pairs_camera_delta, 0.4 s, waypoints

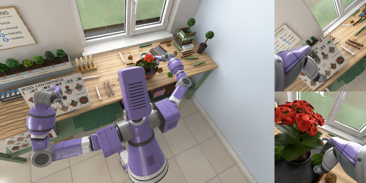R 166 -266 1406, -30 59 75, -40 -79 46, 32, tips 15 14 124, 15 80 125, 7 43 74, -10 40 66. L -474 43 887, -9 53 84, 29 82 -49, 33, tips 15 -14 124, 15 -80 125, 7 -44 74, -10 -40 66. Base. Camera 1947, 9 -53 -84

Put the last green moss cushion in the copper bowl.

R: position x=+23 y=-31 z=-35 rotation rx=-0.1 ry=-0.7 rz=-0.2 grip=+1 thumb thumb_x=+0 thumb_y=+0 thumb_z=+0 index index_x=+0 index_y=+0 index_z=+0 middle middle_x=+0 middle_y=+0 middle_z=+0 ring ring_x=+0 ring_y=+0 ring_z=+0 | L: position x=+0 y=+0 z=+0 grip=+1 thumb thumb_x=+0 thumb_y=+0 thumb_z=+0 index index_x=+0 index_y=+0 index_z=+0 middle middle_x=+0 middle_y=+0 middle_z=-1 ring ring_x=+0 ring_y=+0 ring_z=+0 | base forward=+0 left=+0 turn_left=+0.0
